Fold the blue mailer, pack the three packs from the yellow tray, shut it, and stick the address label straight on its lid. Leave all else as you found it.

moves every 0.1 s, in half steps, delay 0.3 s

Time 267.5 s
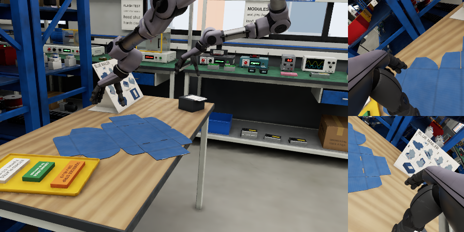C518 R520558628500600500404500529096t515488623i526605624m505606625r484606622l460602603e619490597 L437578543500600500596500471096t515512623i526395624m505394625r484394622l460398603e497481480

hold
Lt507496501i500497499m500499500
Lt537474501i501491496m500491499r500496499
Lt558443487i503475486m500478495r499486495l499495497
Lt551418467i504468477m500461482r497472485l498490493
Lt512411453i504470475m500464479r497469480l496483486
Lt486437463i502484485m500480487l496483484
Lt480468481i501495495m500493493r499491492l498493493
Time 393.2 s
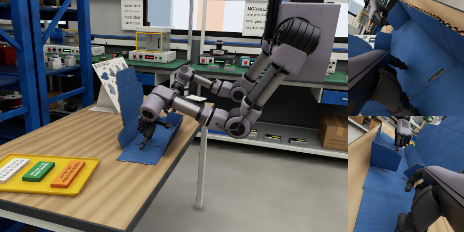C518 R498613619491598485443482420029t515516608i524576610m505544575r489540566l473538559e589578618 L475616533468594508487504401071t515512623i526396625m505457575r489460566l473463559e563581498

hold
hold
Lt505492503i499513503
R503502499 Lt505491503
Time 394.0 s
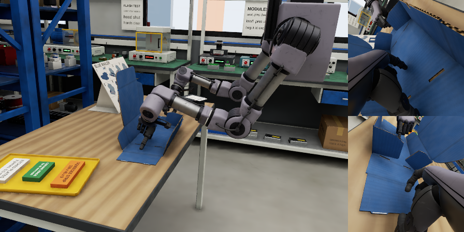C518 R498615624494599492440490421029t515516608i524576610m505544575r489540566l473538559e588577619 L475616533468594509487504401071t515513623i526396625m505457575r489460566l473463559e563581498

R503514499500498500500
R504524498
R504524498
R504518498
R503510499
R503504499
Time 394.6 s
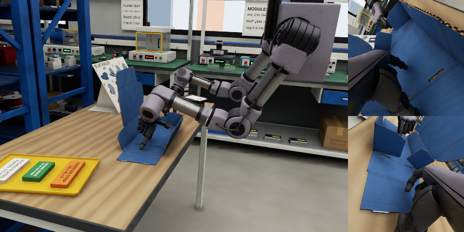C518 R498618623494599492441489420029t515516608i524576610m505544575r489540566l473538559e587577618 L475616533468594508487504401071t515512623i526396625m505457575r489460566l473463559e563581498

R502502492
R500502484
R502502482
R501502487
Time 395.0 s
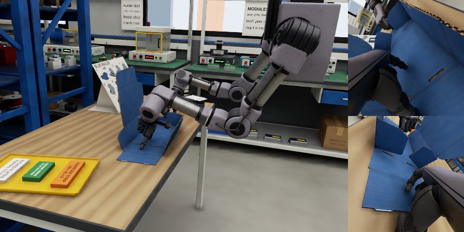C518 R498620623494599492441489420029t516516608i524576610m505544575r489540566l473538559e587577617 L475616533468594509487504401071t515512623i526396625m505457575r489460566l473463559e563581498

R501502487t501502500 Lt504492502
R500500488
R502486489494500501500
R502470489491500504500t502504499
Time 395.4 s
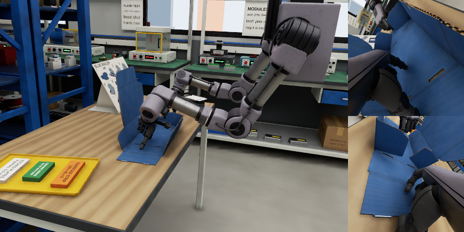C518 R498620621494600492441490420030t514515609i524576610m505544575r489540566l473538559e587578615 L475616533468594509487505401071t515513623i526397625m505457575r489460566l473463559e563581498

R502476489492500505500t503505498
Lt505490503
Rt504506498
Rt504507498 Lt505489504
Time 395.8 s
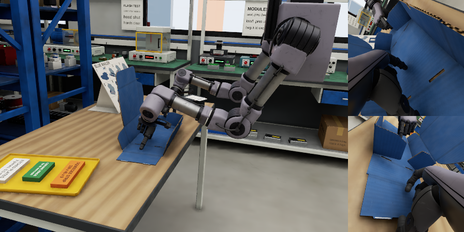C518 R498617621493599490441487420032t513513610i524576610m505544575r489540566l473538559e588578616 L475616533468594509487505401072t515514622i526397625m505457575r489460566l473463559e563581498

hold
R500496488497500501500t504507497
R499484486493500503500t505508497
R500474481491502506500 Lt505488504
R497474477491502506500t504507497
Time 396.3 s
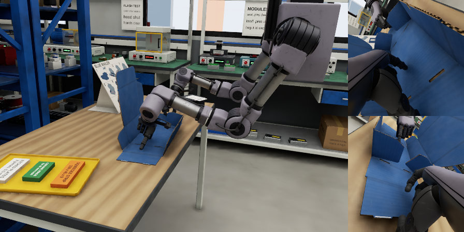C518 R498615621492599489442486420031t514514609i524576610m505544575r489540566l473538559e588578617 L475616533468594509487505401071t515514623i526397625m505457575r489460566l473463559e563581498

R498476473490500505500 Lt504488503
R498476473490500505500t503505498
R500478474490500505500
R498480473490502505500t502502500
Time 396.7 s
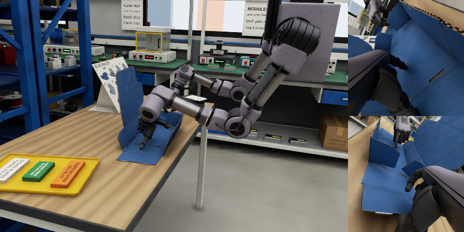C518 R497610619489598485442481421028t516517608i524576610m505544575r489540566l473538559e589578619 L475616533468594509486505401070t515513623i526398625m505457575r489460566l473463559e563581497

R499486478492502505500t501501501
R501494487t500500501
R505496503496500502500t500500501
R508490521491500506500t500500501 Lt504488503
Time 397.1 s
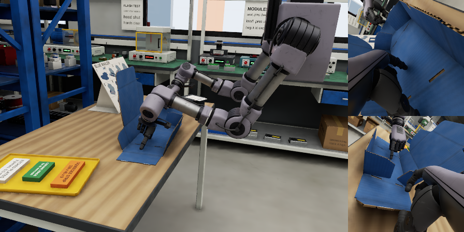C518 R496605615485597479443474422025t518520606i524576610m505544575r489540566l473538559e590578619 L475616533468594508487504401071t515513623i526397625m505457575r489460566l473463559e563581498

R511492535488500509500t500500501
R512504538489500507500t500500501
R510522537492500505500t499499501
R511542532t499498501 Lt504489503
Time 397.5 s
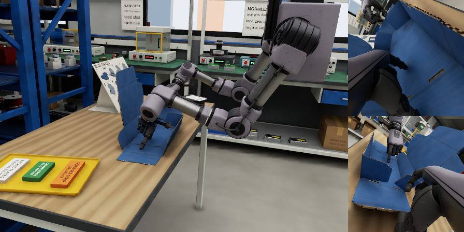C518 R496602615482595475444469423027t517518607i524576610m505544575r489540566l473538559e592577622 L475616533468594508487504401070t515512623i526396625m505457575r489460566l473463559e563581498

R509548524499502502500
R506542509500506500500t499499500 Lt504490503
R504536500501510498500 Lt504491503
R504534498500512500500 Lt504491502
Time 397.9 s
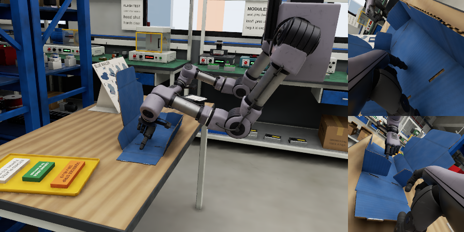C518 R498607623478593470445463425027t516518609i524576610m505544575r489540566l473538559e595575629 L475616533467594508487504401070t515512623i526396625m505457575r489460566l473463559e563581498

R502526485499508502500
R498512461498502503500
R494500445494494506500
R495494443491488506500 Lt503494503
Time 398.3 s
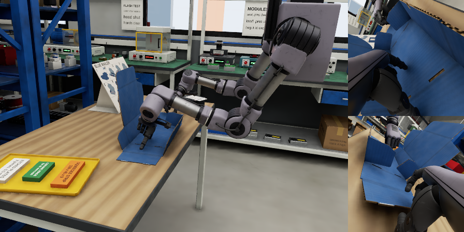C518 R498615624476593471440462429028t516517609i524576610m505544575r489540566l473538559e597576627 L475616533468594508487504401070t515511623i526396625m505457575r489460566l473463559e563581498

R497484451491486506500
R501474461491486504500
R502462466494488501500t502500500 Lt503494502
R501446468501492498500t503501499
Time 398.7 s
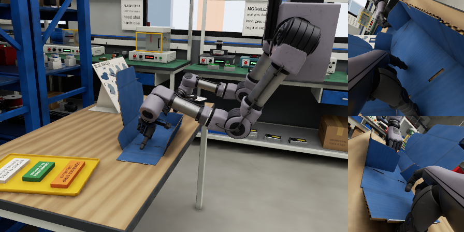C518 R497615614474591467444458429029t514516609i524576610m505544575r489540566l473538559e596579621 L475616533468594509487505401068t515510623i526396625m505457575r489460566l473463559e563581498

R500434469505494496500
R498430466508492495500
R495432455508490495500
R492440444507492497500
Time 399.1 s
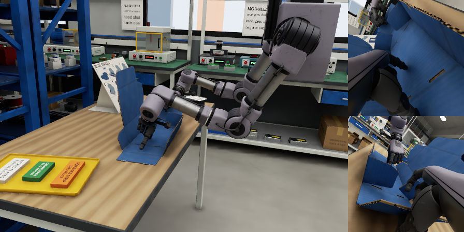C518 R496606607476589462451455425029t515516609i524576610m505544575r489540566l473538559e594579620 L475616533468594509487504401070t515512623i526397625m505457575r489460566l473463559e563581498

R490452435505492496500
R490466435502492497500
R493480446501496498500t500501499
R496488460
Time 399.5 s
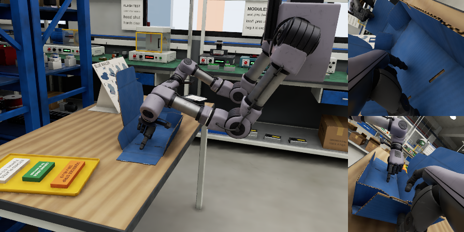C518 R495592598480592466455461420029t516516609i524576610m505544575r489540566l473538559e587579613 L475616533468594508487504401070t515512623i526397625m505457575r489460566l473463559e563581498

R499496476t500501500
R501500487t500501500
R505504510497502501500
R514514551490506505500
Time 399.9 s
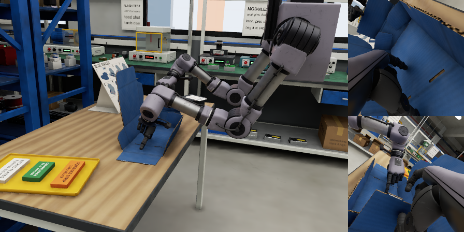C518 R493587586483593467457462418028t516517608i524576610m505544575r489540566l473538559e581579603 L475616533468594508487504401070t515512623i526397625m505457575r489460566l473463559e563581498

R519524584483508508500 Lt504494502
R523528601482508510500
R523530603485508509500t499500501
R524536602490504505500
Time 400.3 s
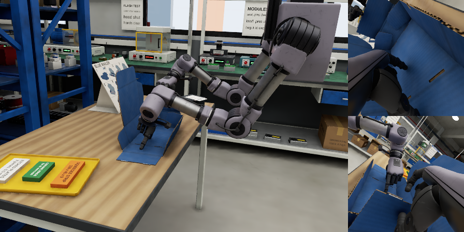C518 R493587589480591464456459420028t516517608i524576610m505544575r489540566l473538559e584580607 L475616533468594508487504401070t515512623i526397625m505457575r489460566l473463559e563581498

R520532583493502503500
R510516541
hold
hold
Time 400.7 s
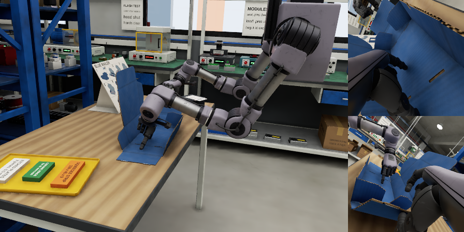C518 R497594611473586456455448427028t515517609i524576610m505544575r489540566l473538559e595575628 L475616533468594508487504401070t515512623i526397625m505457575r489460566l473463559e563581498

hold
R475492503499510486500
R445482506497522470500
R423474507496530460500
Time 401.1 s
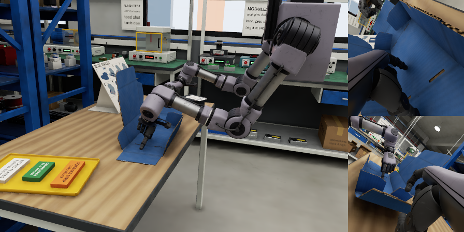C518 R498595616472585455456447428028t515517609i524576610m505544575r489540566l473538559e596573631 L475616533468594509487504401070t515512623i526397625m505457575r489460566l473463559e563581498

R418474511498532457500
R418474511498532457500
R416474512499534455500
R414474513499536455500
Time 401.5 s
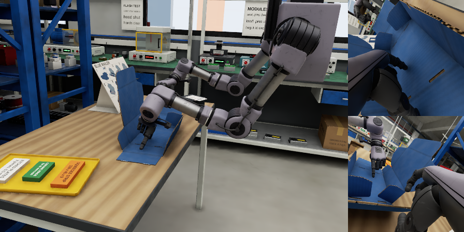C518 R488592617482588456437456436028t515517609i524576610m505544575r489540566l473538559e584571627 L475616533468594509487505401070t515512623i526397625m505457575r489460566l473463559e563581498

R418474511500534458500
R454484507501520475500
R486494501
R504504500501502498500
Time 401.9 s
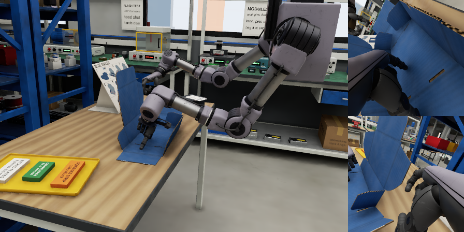C518 R470587620502590456413480456028t515517609i524576610m505544575r489540566l473538559e562558620 L475616533468594509487504401070t515512623i526397625m505457575r489460566l473463559e563581498

hold
R502502501
hold
R502502492
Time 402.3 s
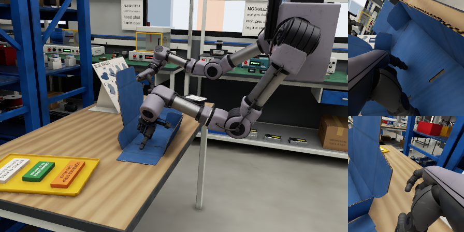C518 R464584621508589455407490464028t515517609i524576610m505544575r489540566l473538559e554551618 L475616533468594509487504401070t515512623i526397625m505457575r489460566l473463559e563581498

R499500460499498502500
R498498426497496501500
R520494425496498502500
R547490447496502507500
R570490466496504507500
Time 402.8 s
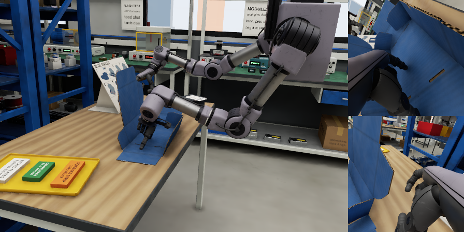C518 R463584618507589455408489463028t515517609i524576610m505544575r489540566l473538559e554552616 L475616533468594509487505401070t515512623i526397625m505457575r489460566l473463559e563581498

R580490476494502506500
R570496485496500502500
R558502489
R553504490499498497500
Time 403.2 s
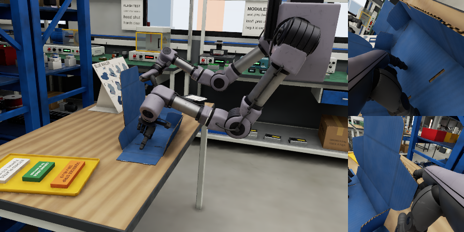C518 R471582605503588453408485465028t515517609i524576610m505544574r489540566l473538559e564565610 L475616533468594509487504401070t515512623i526397625m505457575r489460566l473463559e563581498

R550506491
R532504494499498497500
R511502497
R487498502500500500500
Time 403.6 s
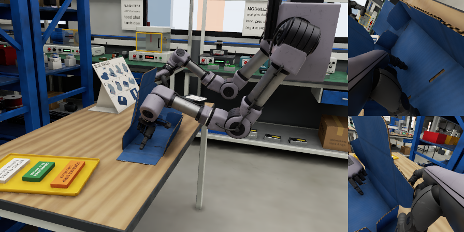C518 R484581602502588452408483465028t515517609i524576610m505544575r489540566l473538559e576574611 L475616533468594509487504401070t515512623i526397625m505457575r489460566l473463559e563581498

R471496506499502502500
R467498508
R470498507499500502500
R472500507
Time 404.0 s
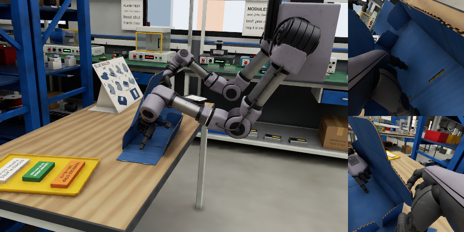C518 R486581602503588452408484465028t515517609i524577610m505544575r489540566l473538559e578575611 L475616533468594509487504401070t515512623i526397625m505457575r489460566l473463559e563581498

R474502508
R471502508
R472502511
R483504532
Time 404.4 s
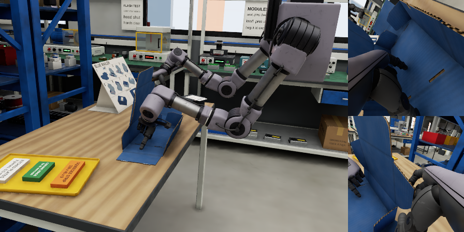C518 R479581603502587451408483465028t515517609i524576610m505544575r489540566l473538559e572571611 L475616533468594509487504401070t515512623i526397625m505457575r489460566l473463559e563581498

R497504555
R503504568
R502504562501500498500
R501502536
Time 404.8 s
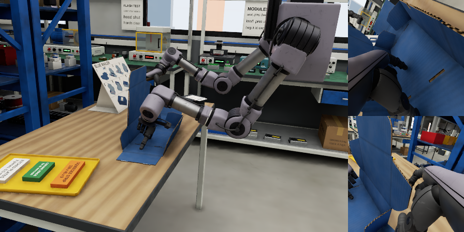C518 R473581607502587451408483465028t515517609i524576610m505544575r489540566l473538559e566566613 L475616533468594508487504401070t515512623i526397625m505457575r489460566l473463559e563581498

R503502514
hold
hold
R552502480494494513500
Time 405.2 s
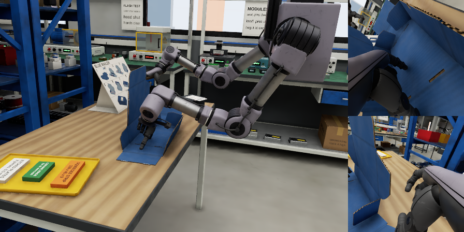C518 R473581619503587452408483465028t515517609i524576610m505544575r489540566l473538559e565562620 L475616533468594509487504401070t515512623i526397625m505457575r489460566l473463559e563581498

R599504460490488524500
R622516443494486525500t500499500
R613520431501486524500
R602530417509488524500
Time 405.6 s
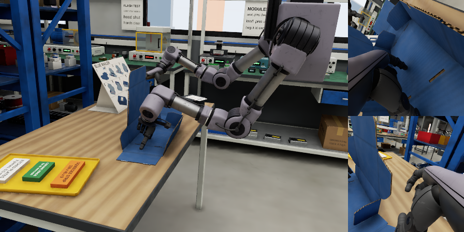C518 R476581618500587451409479464028t515517609i524576610m505544575r489540566l473538559e570565622 L475616533468594508487504401070t516512623i526397625m505457575r489460566l473463559e563581498

R595540410513490524500
R582546405515490526500
R570550405515490526500
R557554403515490526500
